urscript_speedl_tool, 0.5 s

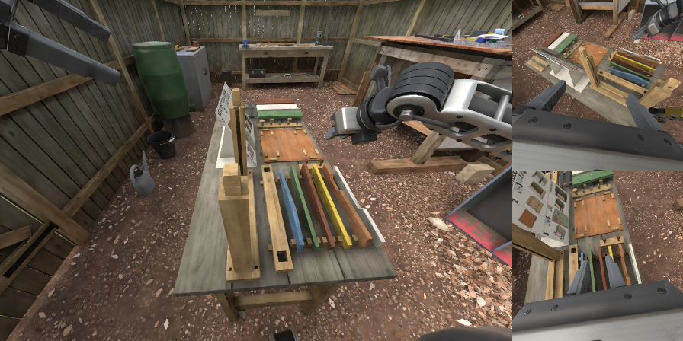R 213 228 403, -9 72 69, 99 0 12, 30. L -222 33 299, 56 61 55, 45 33 -83, 110. Base. Head -11 41. Camera 517, 0 66 75, 100 0 0

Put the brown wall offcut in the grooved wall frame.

speedl(in_tool([-0.152, -0.011, 0.160, -0.05, -0.02, 0.05]), a=5) # right
rq_move(186) # right
speedl(in_tool([0.000, 0.000, 0.000, 0.00, 0.00, 0.00]), a=5) # left
rq_move(0) # left
set_base([0.000, 0.000, 0.000])
set_head([0.00, 0.00])
